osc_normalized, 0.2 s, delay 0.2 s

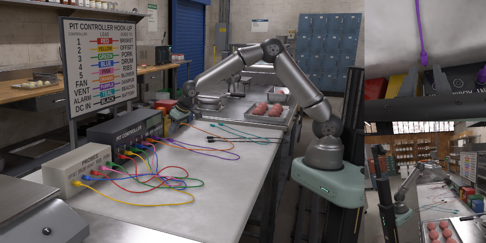R 566 -384 49, 25 -34 -91, 80 59 0, 27. Camera 1083 930 478, -38 -89 -26, -92 39 1

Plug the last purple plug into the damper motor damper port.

[0.007, -0.007, -0.055, 0.000, 0.000, 0.000, 0.51]
